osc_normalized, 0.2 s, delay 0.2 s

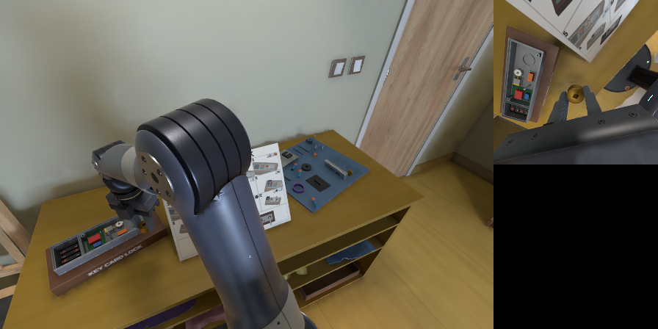R 491 127 200, -1 0 -100, -73 -68 0, 31. Base. Camera 12 108 734, 64 -43 -64, -55 -83 0

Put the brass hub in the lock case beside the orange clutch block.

[0.002, 0.002, -0.001, 0.000, 0.000, 0.000, 1.00, 0.019, 0.112, 0.000]
